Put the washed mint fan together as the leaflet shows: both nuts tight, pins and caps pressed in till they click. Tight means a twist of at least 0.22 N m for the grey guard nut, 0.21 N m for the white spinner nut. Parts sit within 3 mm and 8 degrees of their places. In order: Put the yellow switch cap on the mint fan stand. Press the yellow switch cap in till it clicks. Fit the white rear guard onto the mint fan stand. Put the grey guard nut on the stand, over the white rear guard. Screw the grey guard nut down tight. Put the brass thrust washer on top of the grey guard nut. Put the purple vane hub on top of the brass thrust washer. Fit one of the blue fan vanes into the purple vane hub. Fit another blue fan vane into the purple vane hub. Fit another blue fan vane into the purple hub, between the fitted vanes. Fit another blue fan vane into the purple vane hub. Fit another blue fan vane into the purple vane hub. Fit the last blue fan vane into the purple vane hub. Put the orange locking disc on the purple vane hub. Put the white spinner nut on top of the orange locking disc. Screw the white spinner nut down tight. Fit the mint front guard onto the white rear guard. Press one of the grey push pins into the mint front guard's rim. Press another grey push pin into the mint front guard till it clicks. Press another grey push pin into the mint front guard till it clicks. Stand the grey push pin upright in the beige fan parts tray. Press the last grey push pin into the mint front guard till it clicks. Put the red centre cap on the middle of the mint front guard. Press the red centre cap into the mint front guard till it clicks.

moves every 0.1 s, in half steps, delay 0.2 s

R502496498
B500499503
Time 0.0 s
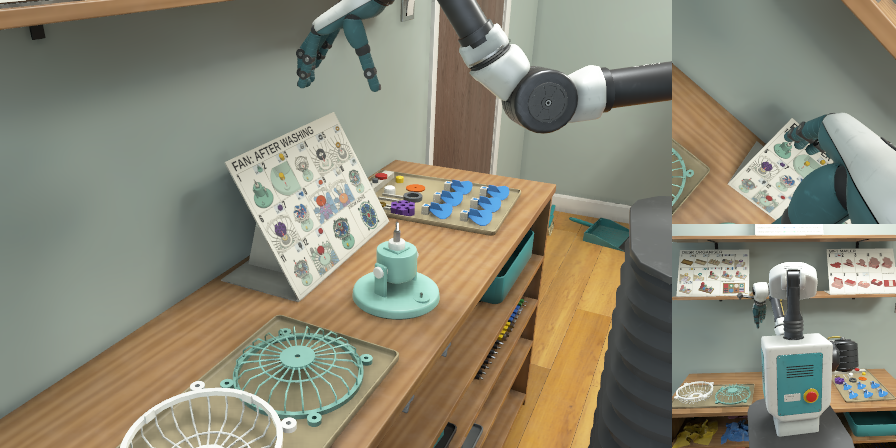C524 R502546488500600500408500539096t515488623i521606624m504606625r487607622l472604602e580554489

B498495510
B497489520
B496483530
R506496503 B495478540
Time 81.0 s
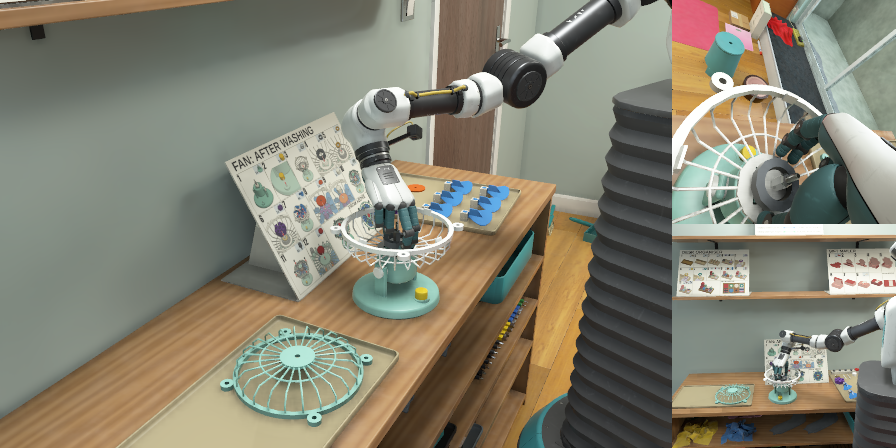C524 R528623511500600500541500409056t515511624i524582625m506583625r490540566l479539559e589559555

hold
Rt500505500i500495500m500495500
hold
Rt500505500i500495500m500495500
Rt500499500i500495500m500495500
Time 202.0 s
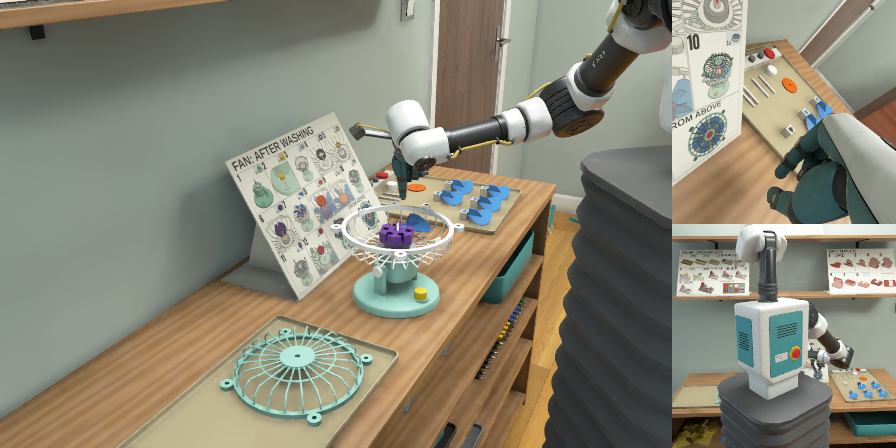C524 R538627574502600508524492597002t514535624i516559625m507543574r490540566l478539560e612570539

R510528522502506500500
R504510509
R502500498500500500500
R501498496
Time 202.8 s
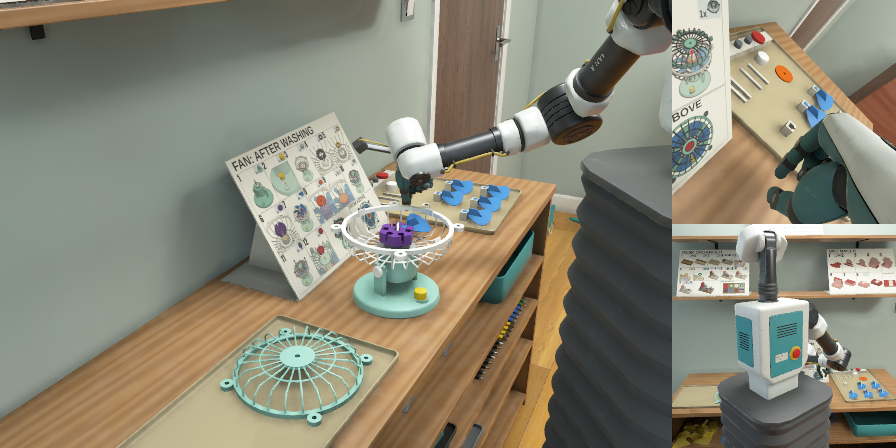C524 R542634580503600508531491595002t514535624i516559625m507543574r490540566l478539560e611572537

B487478463
B483474454
B481471449
B481471449
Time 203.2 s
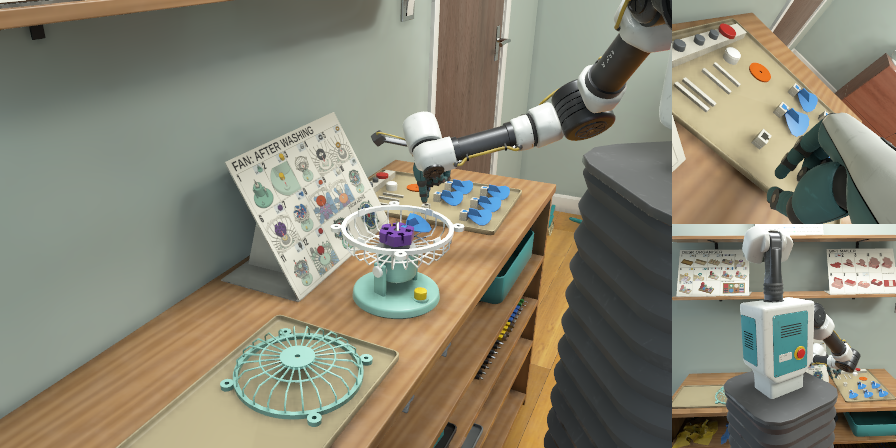C524 R564634600504600508541491591002t514535624i516559625m507543574r490540566l478539560e625572546

B483474453
B486479461
B491485473
B496492487
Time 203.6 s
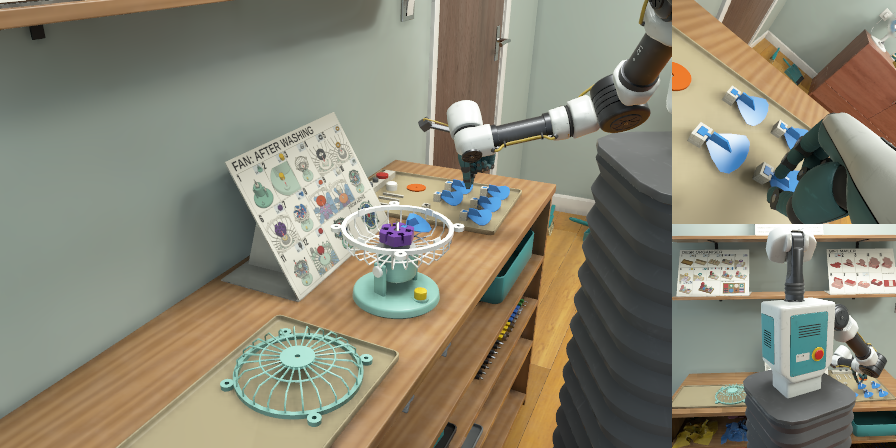C524 R591634617504600507552492585002t514535624i516559625m507543574r490540566l478539560e647572557

hold
hold
hold
hold
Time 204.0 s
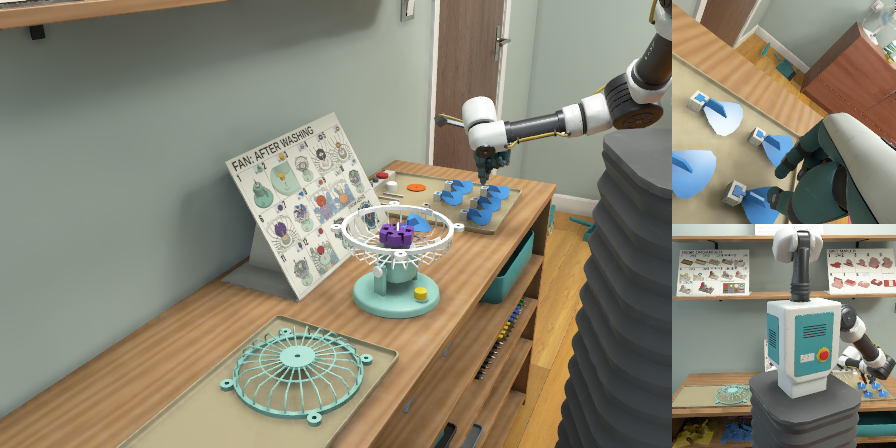C524 R593634618505600507553491584002t514535624i516559625m507543574r490540566l478539560e650573559

hold
R500518500
R498538498
R499546496
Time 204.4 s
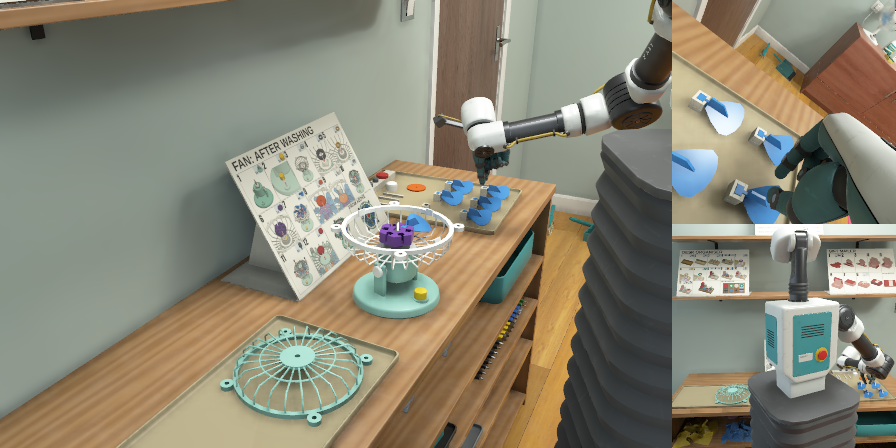C524 R593635619505600507553491584002t514535624i516559625m507543574r490540566l478539560e649573558

R499538496
R498530498
R500520498
R500510498
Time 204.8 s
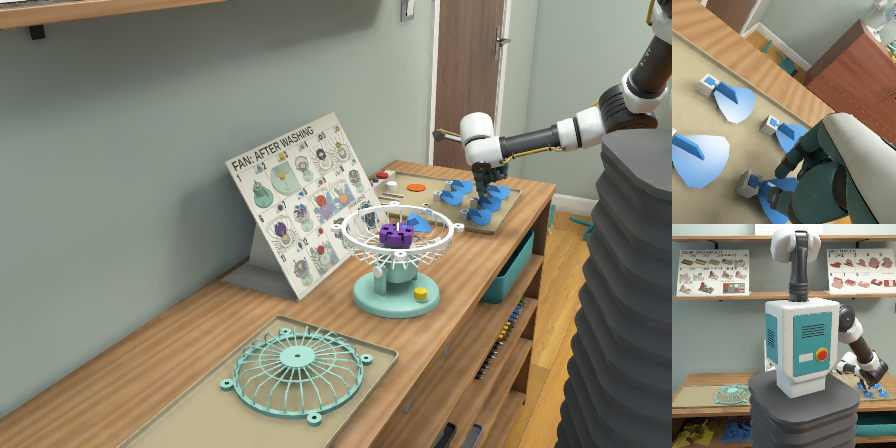C524 R593645618505600507553491584002t514535624i516559625m507543574r490540566l478539560e646578553

hold
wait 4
R502496500
hold
hold
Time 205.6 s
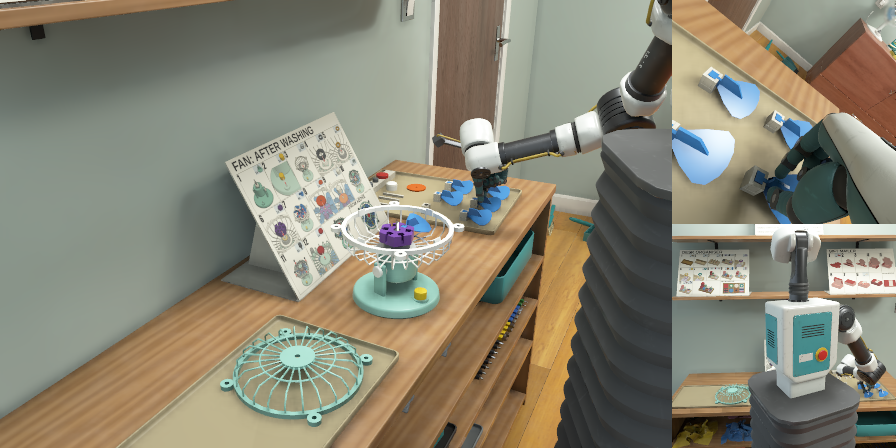C524 R593646618505600507553491584002t514535624i516559625m507543574r490540566l478539560e645579552

hold
Rt501505500i501495500
hold
Rt500505500i500495500
R500496498t500499500i500495500
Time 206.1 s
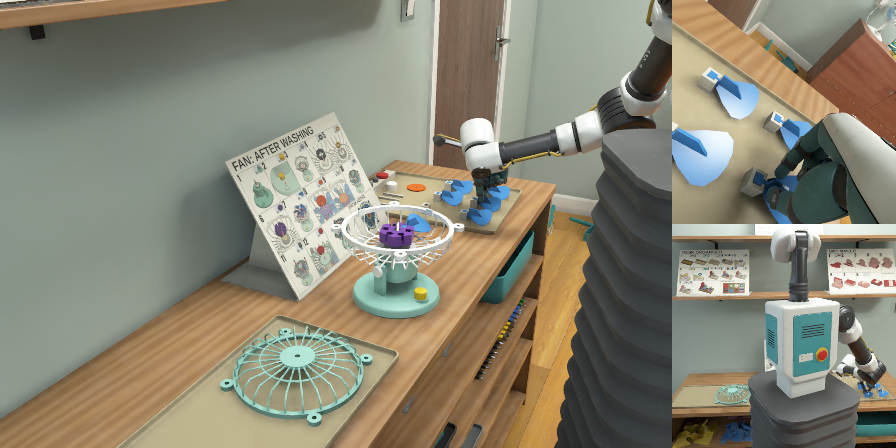C524 R594646619505600507553491584000t515537624i516557626m507543574r490540566l478539560e645579552

Rt501504498i501496498
Rt501510496i501492496m500500497r500500497l501500498
Rt501514495i502490495
Rm500500497r500500497l501500497
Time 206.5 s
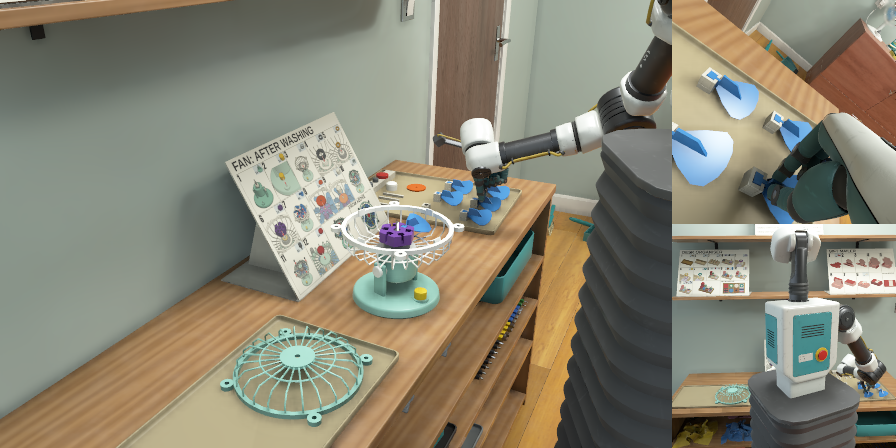C524 R594646619505600507553491584000t515539624i517553625m507543573r490540565l479539559e645579552

R500492498m500500497r500500497
R500488498m500500497r500500497l501500498
R500484498m500500497r500500497l500500498
R500482498m500500497r500500497l500500498
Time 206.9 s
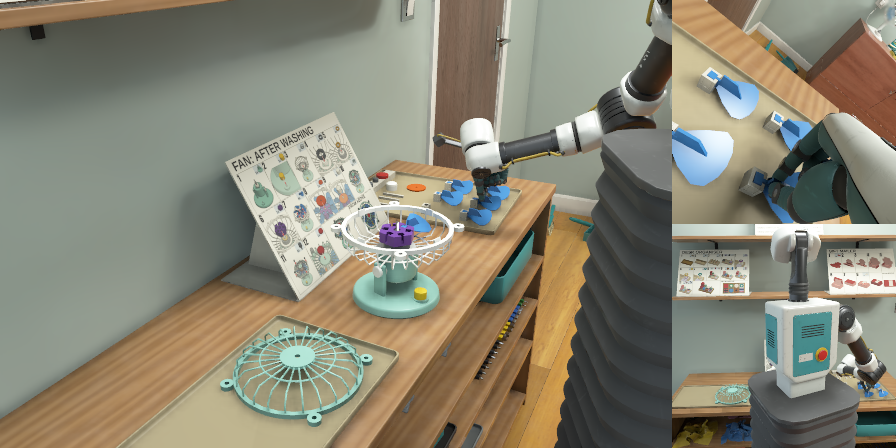C524 R594645618505600507553491584000t515540624i517552625m507544569r490540561l479539556e646578552

R500484498
Rm500500497r500501498l500501498
hold
R498496498
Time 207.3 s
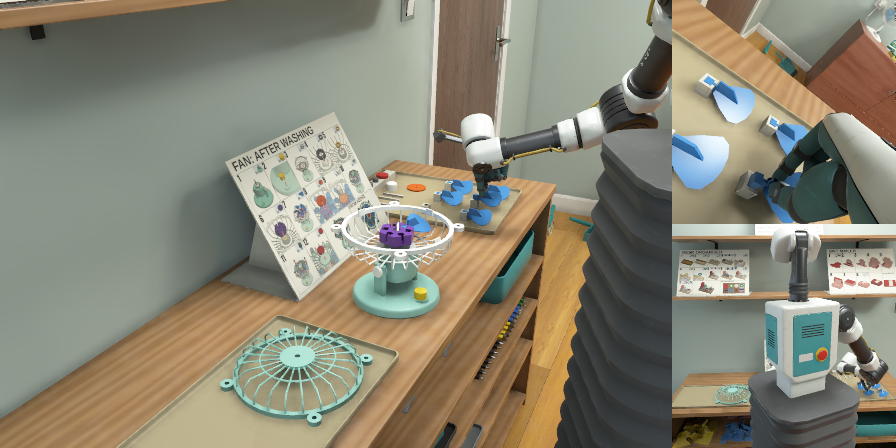C524 R594643619505600507553491584000t515540624i517553625m507544566r490540559l479540554e647577554

Rt502511496m500501498r499501499l500501499
hold
R500496498
R500486498r500501499l500501499
R500474498
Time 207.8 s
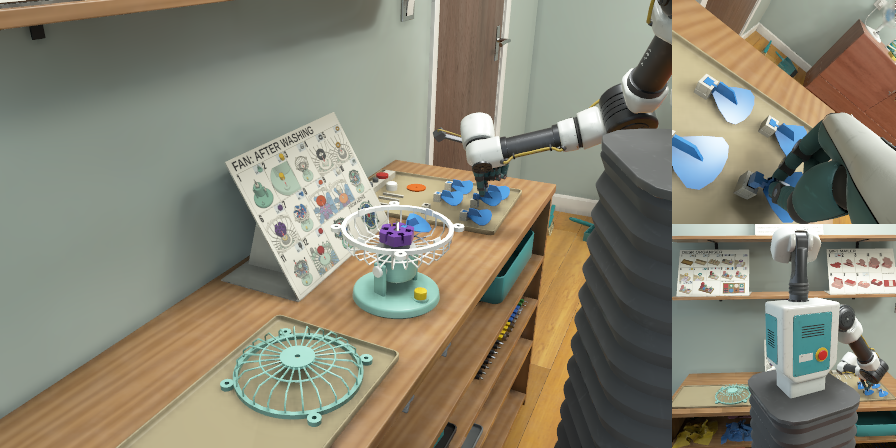C524 R594643618505600507553491584000t515540624i517553625m507545563r490541557l478541552e647577554

R497470495500496500500
R490474488500490500500
R483474474500480500500
R475470461500470500500
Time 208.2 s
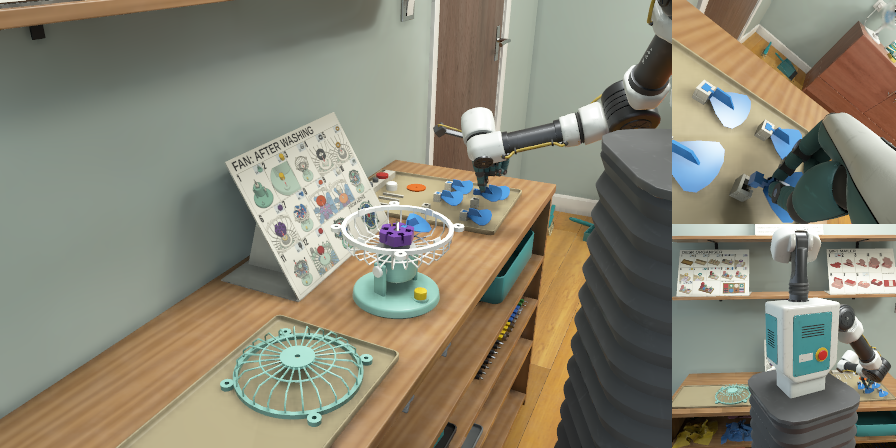C524 R593639618504600507552491585000t515540624i517553625m507545563r490542556l478542551e649575556

R467468447500460500500
R459466437500452500500
R456464434500448500500
R456466434500448500500
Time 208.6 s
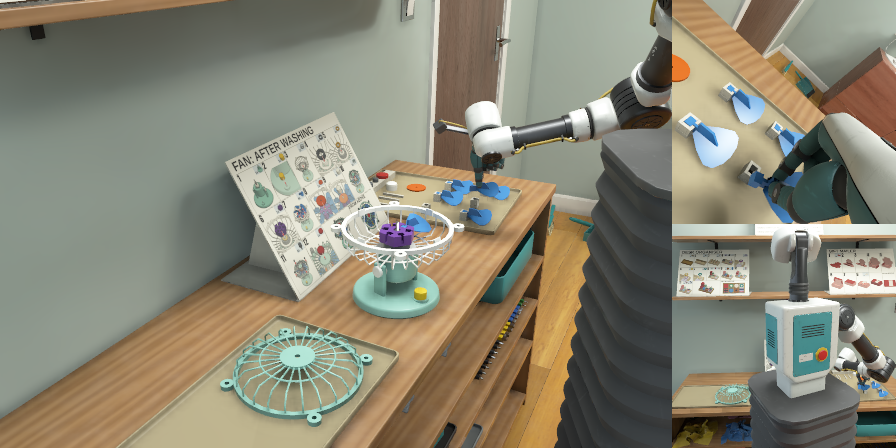C524 R586632608502600509526491596000t515540624i517553625m507545563r490542556l478542551e656574556

R456466434500448500500
R456468434500448500500
R456468434500448500500
R456468434500448500500
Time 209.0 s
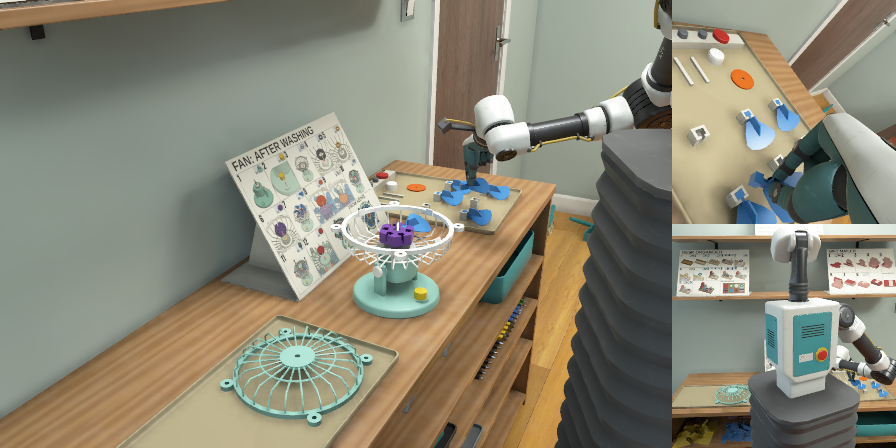C524 R578626596499600509493491599000t515540624i517553625m507545563r490542556l478542551e661574554

R456466434500448502500
R456468434500448502500
R456470434500448500500
R455470436500448500500
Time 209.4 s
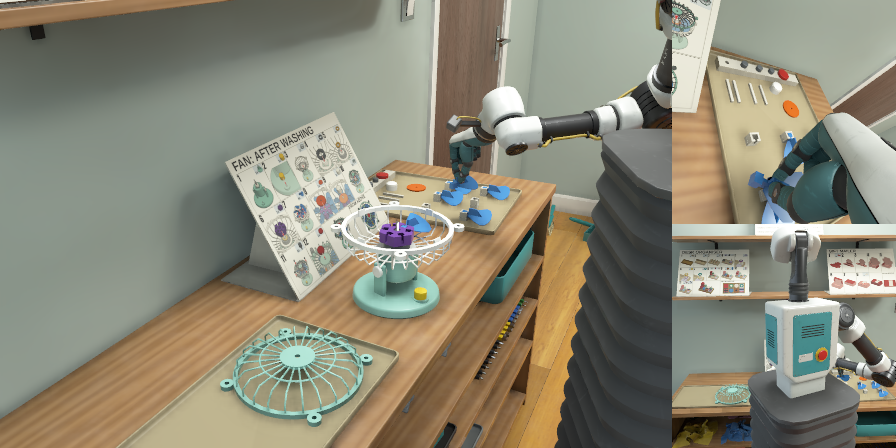C524 R568619581495600509452490587000t515540624i517553625m507545563r490542556l478542551e663574553

R455470436498448500500
R457470437498448500500
R457472439500448502500
R457472439500446502500
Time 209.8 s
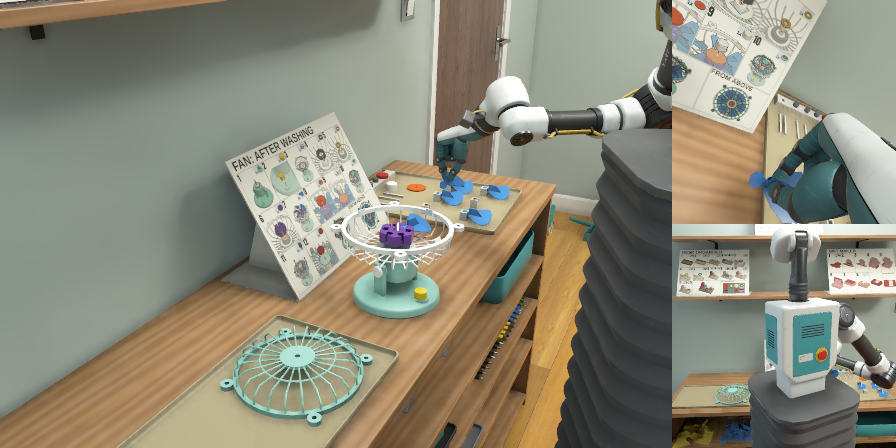C524 R559613568493600506423491563000t515540624i517553625m507545563r490542556l478542551e661576551

R457474437500446500500
R457476439500448500500
R456478441500448500500
R458478441500448500500
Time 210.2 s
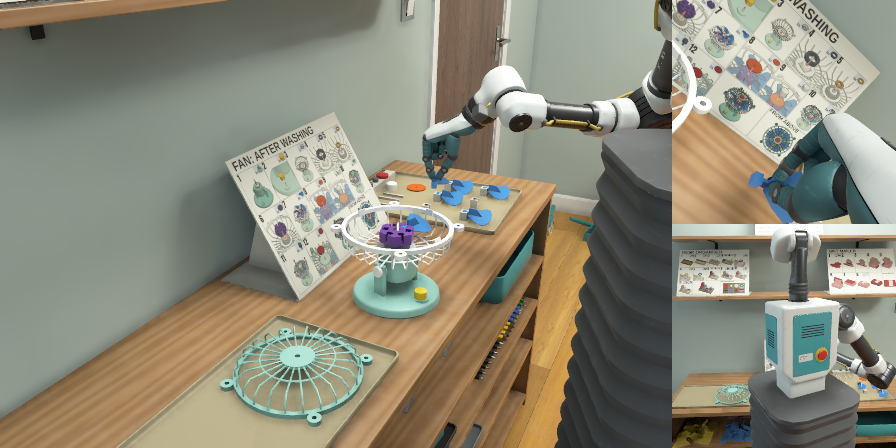C524 R551608557491600504407490534000t515540624i517553625m507545563r490542556l478542551e656579549

R460480443498448500500
R460484445498448502500
R461488448500446502500
R463490450500448500500
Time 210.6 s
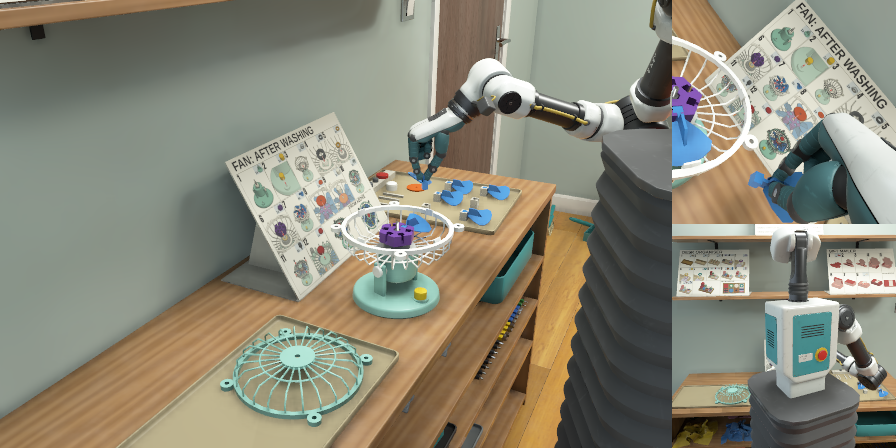C524 R542605545490600500401490497000t515540624i517553625m507545563r490542556l478542551e646583547

R463490450500448500500
R461492450498448500500
R461494450500448500500
R459496449500448500500
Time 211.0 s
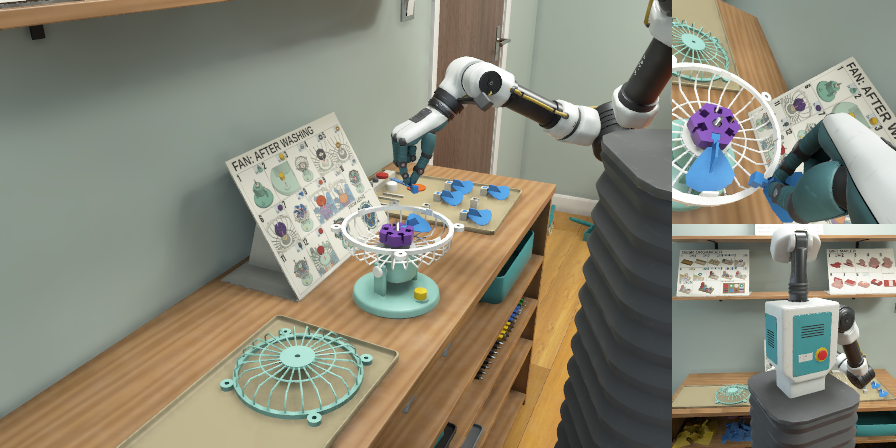C524 R534603535491599496409490460000t515540624i517553625m507545563r490542556l478542551e632585542

R459500449500448502500
R457502449498448502500
R458504451498452502500
R464504456500458500500
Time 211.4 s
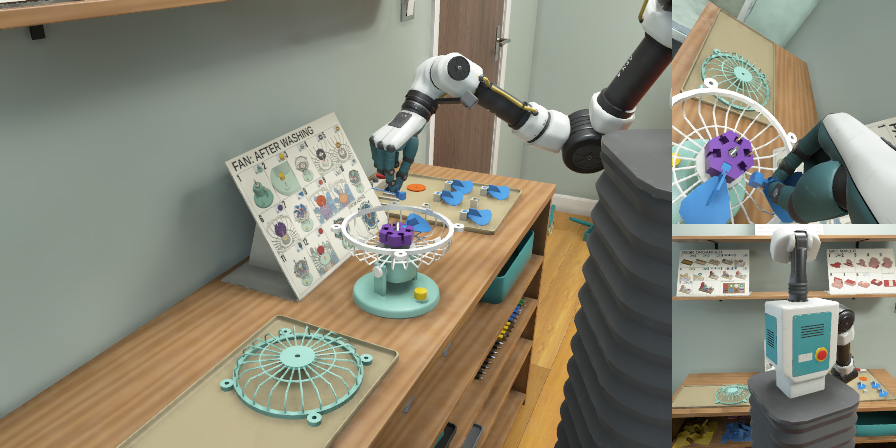C524 R525603525492599492430489430000t515540624i517553625m507545563r490542556l478542551e614586533

R474504466500468500500
R480500476500476500500
R490500488
R499496494500496500500
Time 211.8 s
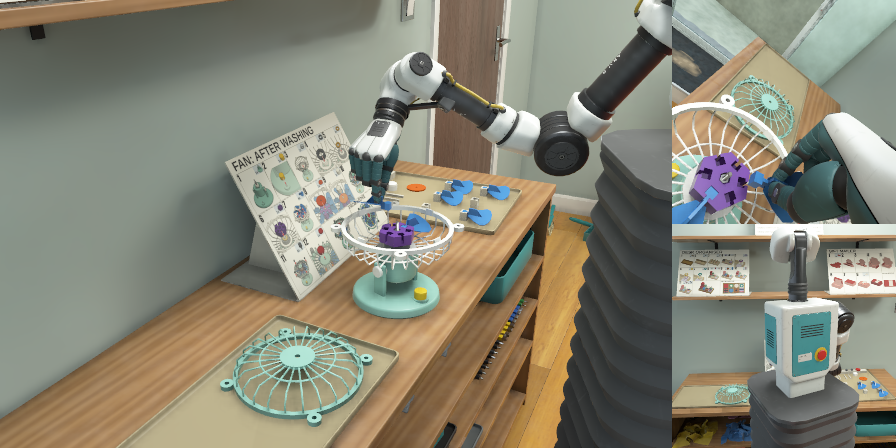C524 R518605517495599490452489413000t515540624i517553625m507545563r490542556l478542551e601583525

hold
R502496498
hold
R505502497502498502500
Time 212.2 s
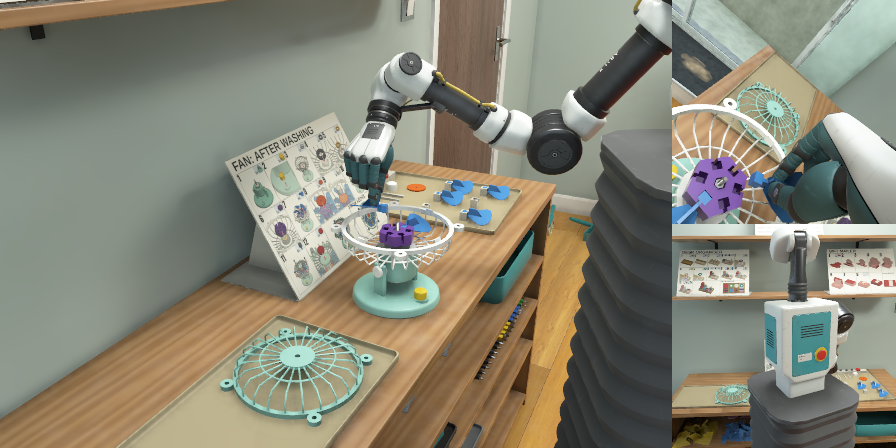C524 R517605516496599489455488411000t515540624i517553625m507545563r490542556l478542551e600583525

R507508495502496502500
R507516495502496500500
R505524497
R503526496
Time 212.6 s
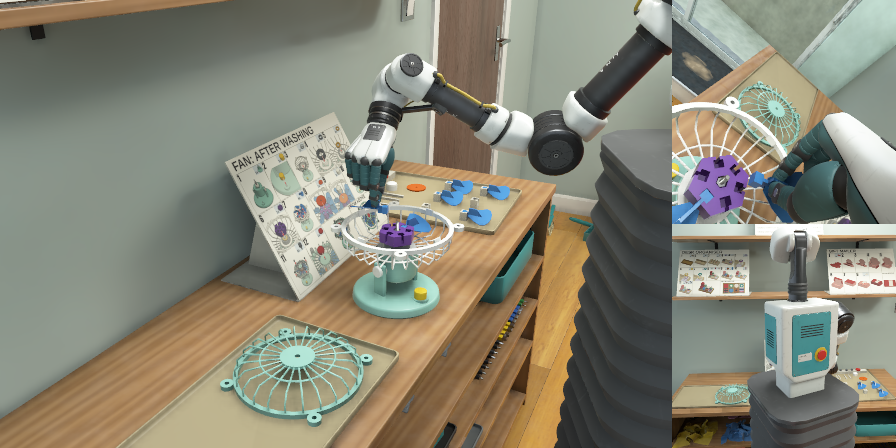C524 R518607516495599490457489410000t515540624i517553625m507545563r490542556l478542551e601583524

R503524496
hold
R502502498
hold
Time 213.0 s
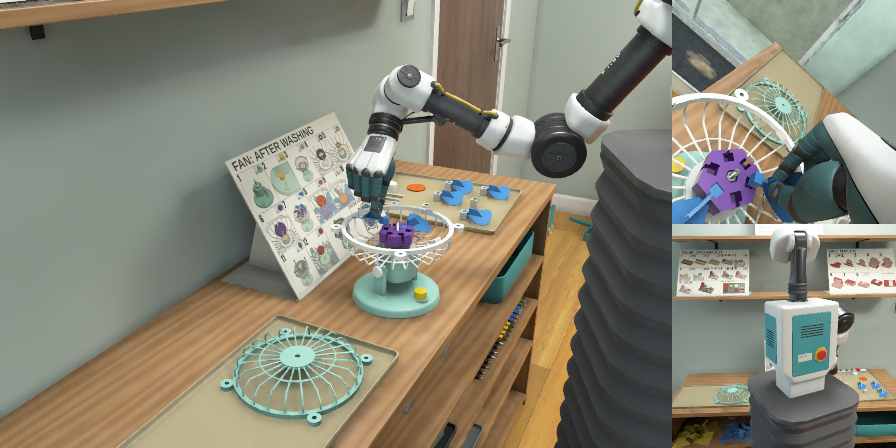C524 R518612516495599490458489410000t515540624i517553625m507545563r490542556l478542551e602584523

hold
R499500496500494500500
R497502493500488500500
R499502494
R501502496
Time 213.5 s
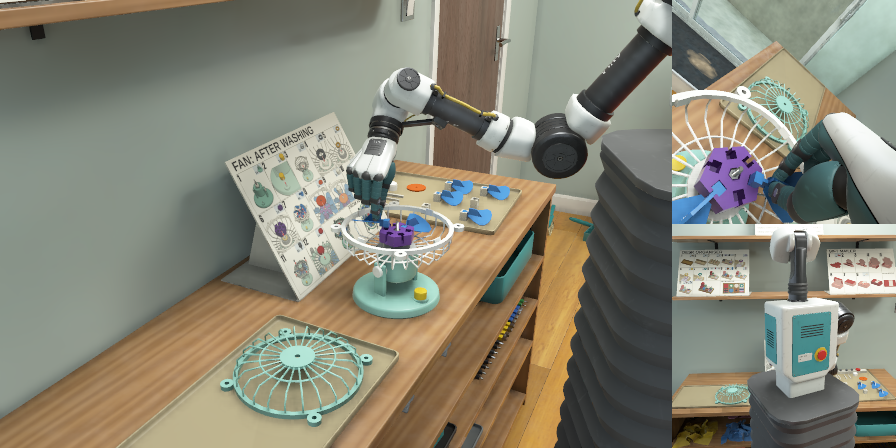C524 R518613515496599490460489409000t515540624i517553625m507545563r490542556l478542551e601583523

R503502496
R503502496
R502500498
hold
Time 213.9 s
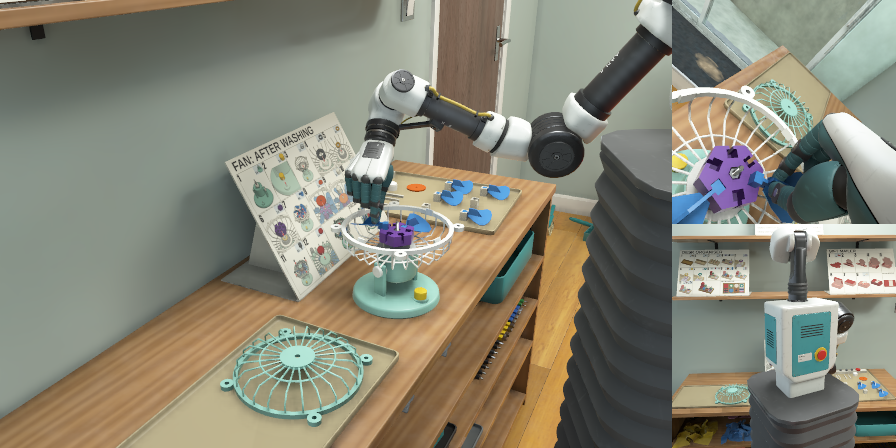C524 R518614515496599490462489408000t515540624i517553625m507545563r490542556l478542551e601583522

hold
hold
R501496496
R501496494
R503498494502504500500
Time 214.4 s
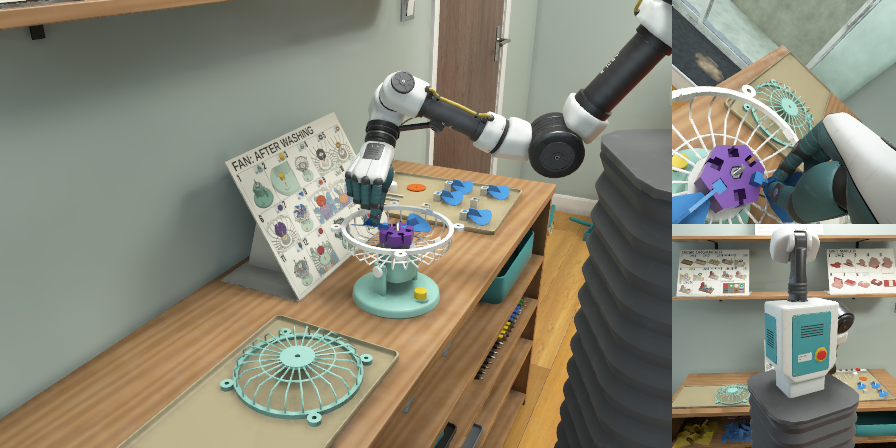C524 R518614515496599490462489408000t515540624i517553625m507545563r490542556l478542551e601583522

R502502498502506500500
R502506498500508500500
R502506500
R502504498500504500500
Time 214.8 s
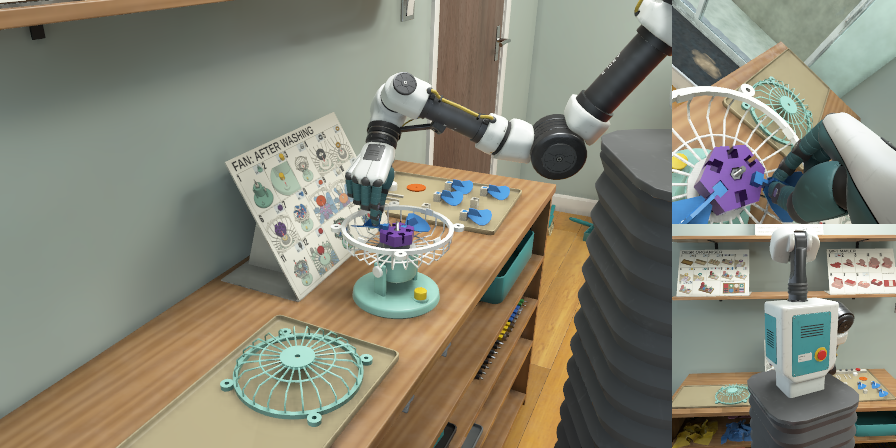C524 R518615515495599491459490409000t515540624i517553625m507545563r490542556l478542551e602584522

R502504498
hold
hold
hold
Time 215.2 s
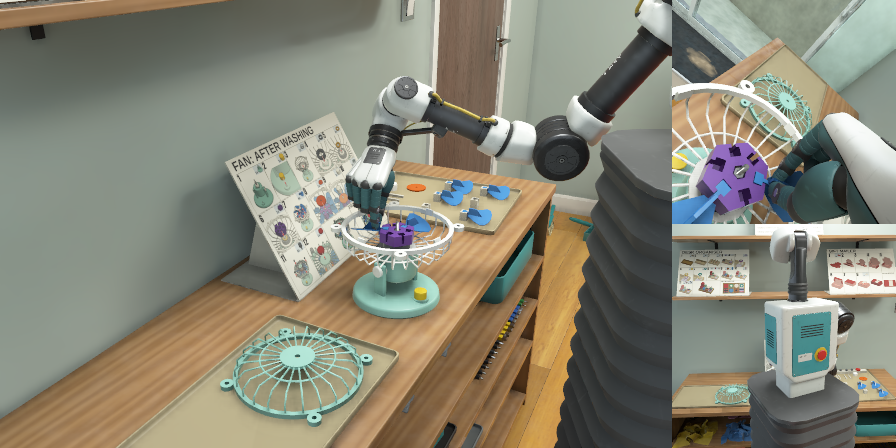C524 R518617515495599491457489410000t515540624i517553625m507545563r490542556l478542551e602585522

hold
hold
Rt503511496r500501500
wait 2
Rt501506498i500495498
R503498496t499500500i500499500
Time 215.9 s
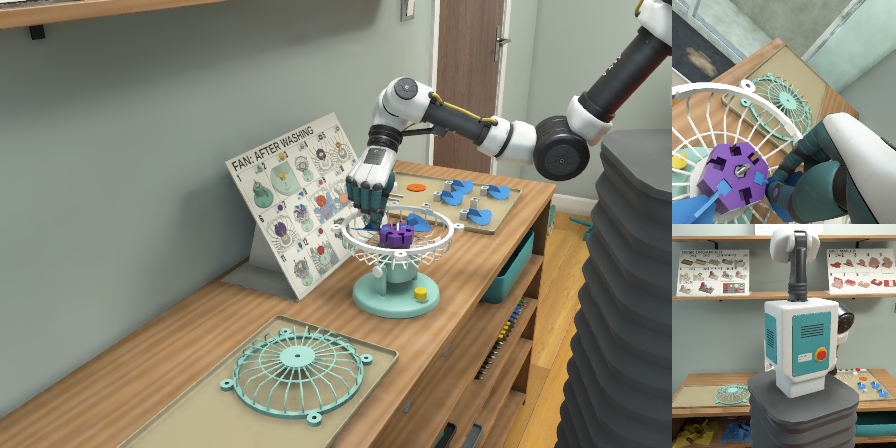C524 R518617515495599491457490410000t515540624i517553625m507545563r490543556l478542551e603585522

Rt500498500i500502500r500499500
Rt500497500i500503500
hold
Ri500501500
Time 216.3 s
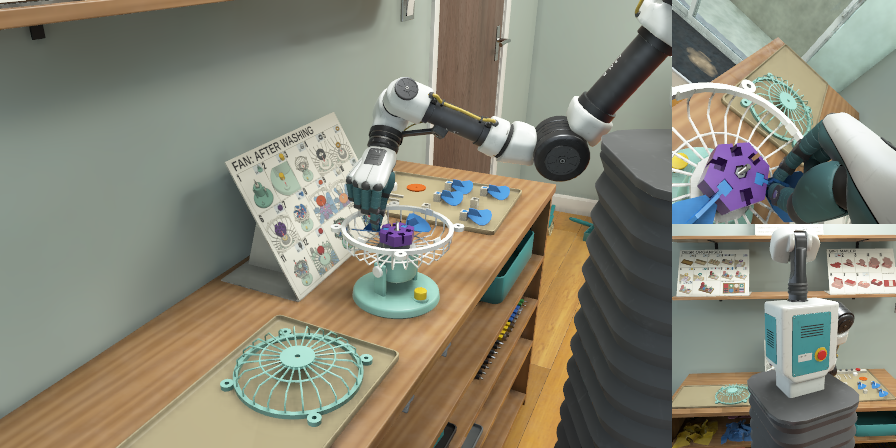C524 R518617515495599491457490410000t515537624i517555625m507545563r490542556l478542551e603585522

R502490498i499502500m500499505r500500503l501498502
R502478498t500499500i499503500m500499504r500499504l500499503
R502472500t500498501m500499508r500499507l501498505
R504472501500504500500l500499503
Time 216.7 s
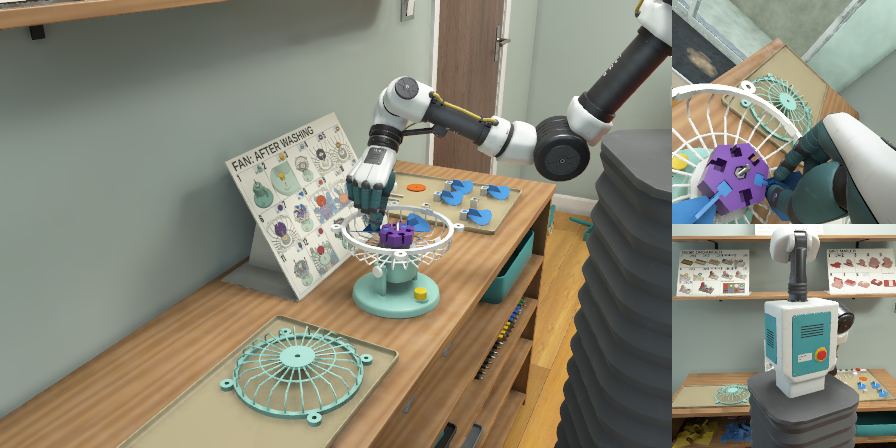C524 R518615515495599491457490410000t515536624i516558625m507544566r490542559l478541553e603585522

R510476510500512500500m499501504r500499505l501498503
R520480522500524500500m499500502r500500502l501499503
R530484536500540500500m500500502r500500502
R537484550500552500500m500500502
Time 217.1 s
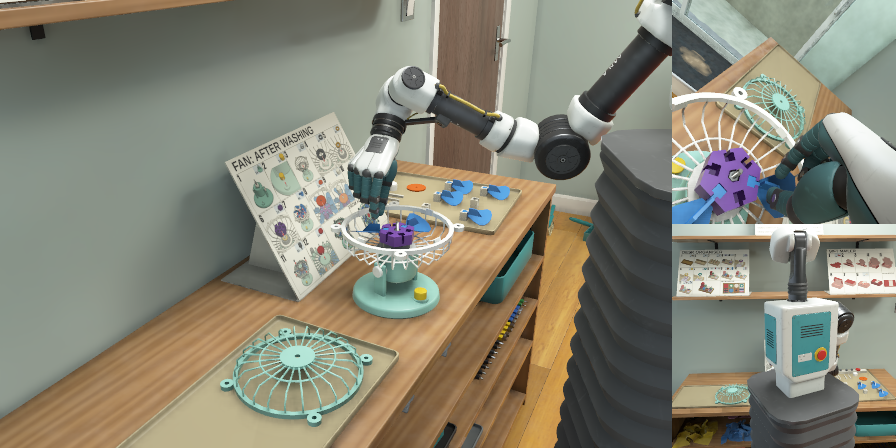C524 R520611517495599491449490414002t515534625i516559625m506544572r490540565l479539558e606585525

R544486557500560500500l500500501
R548488560500564500500m500500501
R548490560500566500500
R547494562500566500500
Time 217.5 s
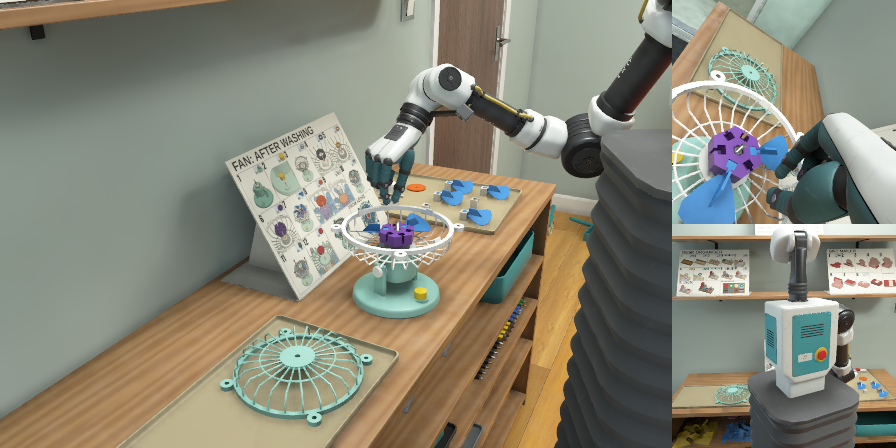C524 R530608531491599494416490447002t515534625i516559625m506543574r490540566l479539559e625588536

R548498568500566500500
R551502573500564498500
R553508575500566498500
R554514580500566500500
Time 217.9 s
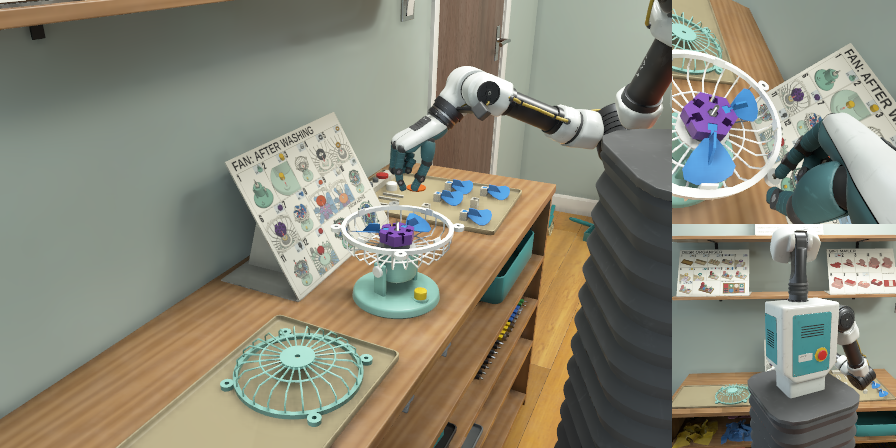C524 R540608546490600499401490491002t515534625i516559625m506543574r490540566l479539559e644583546

R556518582502566500500
R557522586502566500500
R560528591500566498500
R561534597500566498500
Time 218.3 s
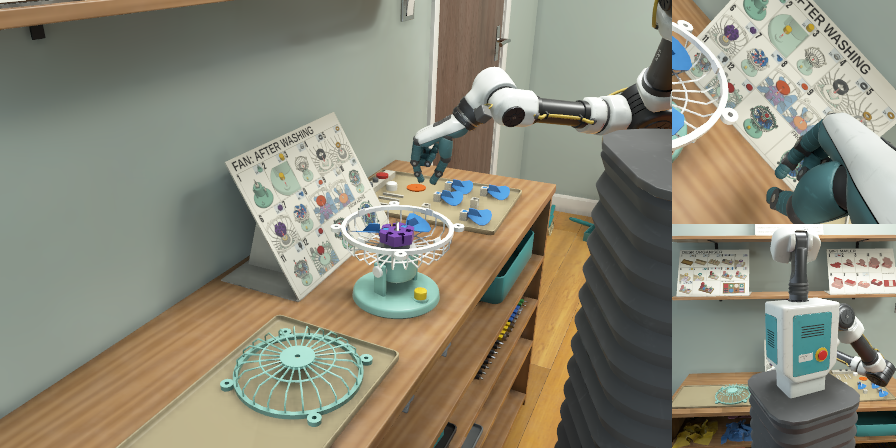C524 R552613564490599503408490537002t515534625i516559625m506543574r490540566l479539559e659574555

R562534600500568500500
R563534598500568500500
R563534598500568498500
R565532596500566498500
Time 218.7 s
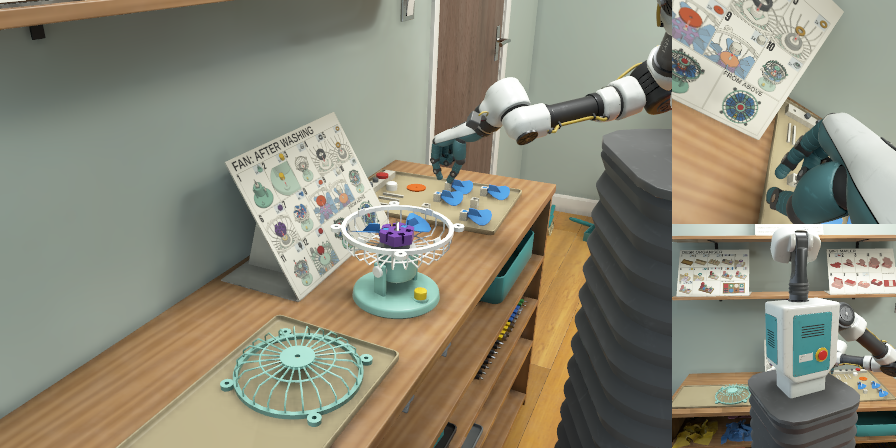C524 R564619582492600506431490572002t515534625i516559625m506543574r490540566l479539559e666562563

R567532596500568498500
R567530596500568498500
R567528596500568498500
R567528596500566498500
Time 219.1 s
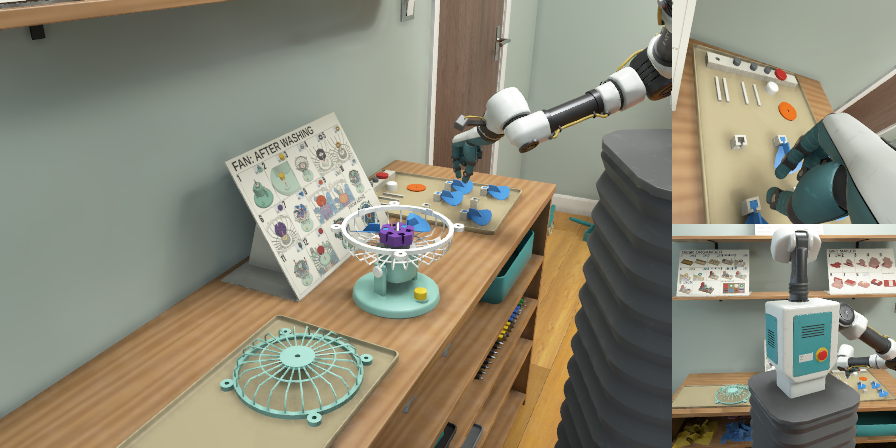C524 R578626602496600508472491596002t515534625i516559625m506543574r490540566l479539559e665559566

R567528596500566498500
R567528594500566498500
R565524588500562498500
R557522576500556498500
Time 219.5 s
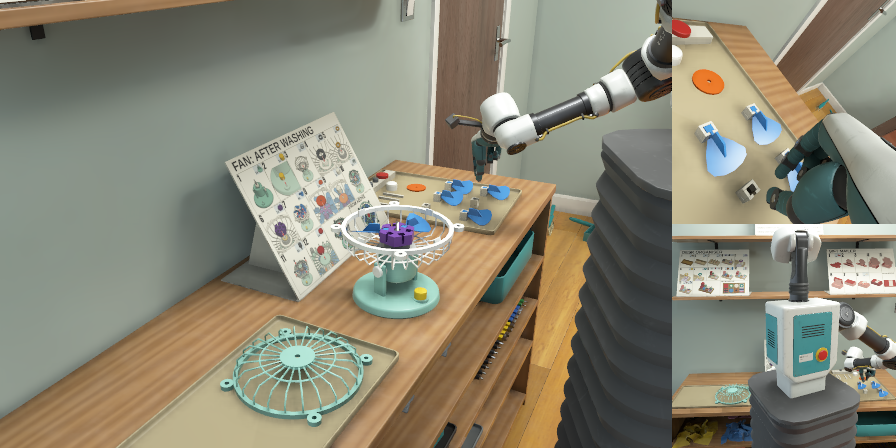C524 R593632623501600509518491598002t515534625i516559625m506543574r490540566l479539559e661561566

R546518560500546500500
R533512543500534500500
R521506526500520498500
R509502508500510498500
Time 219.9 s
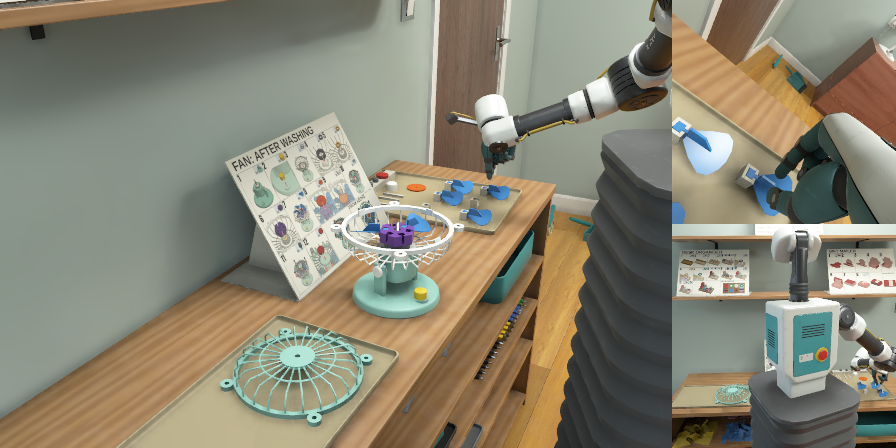C524 R604637637504600507551492585002t515534625i516559625m506543574r490540566l479539559e652565565

R502498498
hold
hold
hold
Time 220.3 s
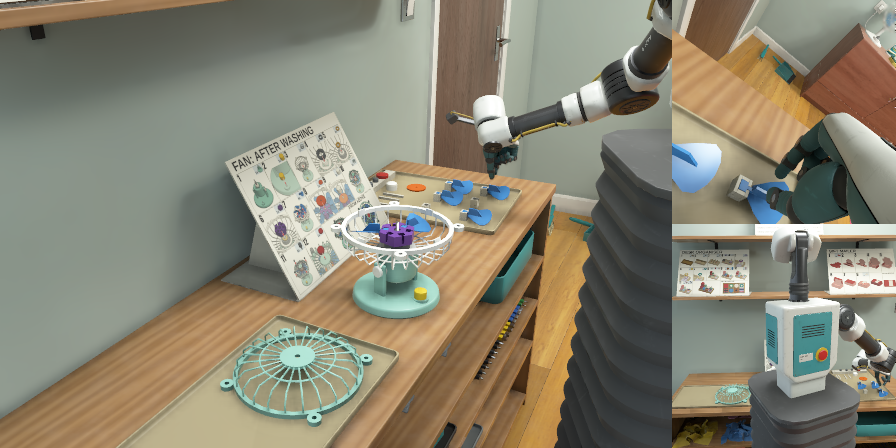C524 R604637638505600507553491584002t515534625i516559625m506543574r490540566l479539559e650566564

hold
R496496497
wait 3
R500512498
R498528498
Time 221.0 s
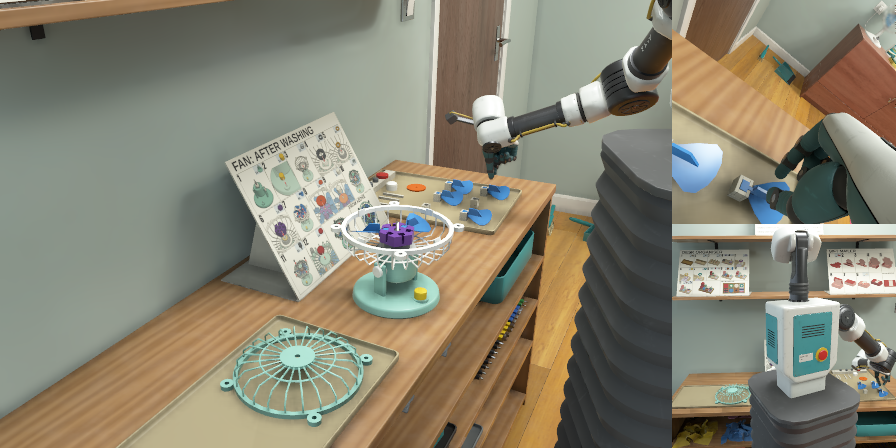C524 R604637638505600507553491584002t515534625i516559625m506543574r490540566l479539559e650566564

R498532498
R498524498
R498518498
R499514496
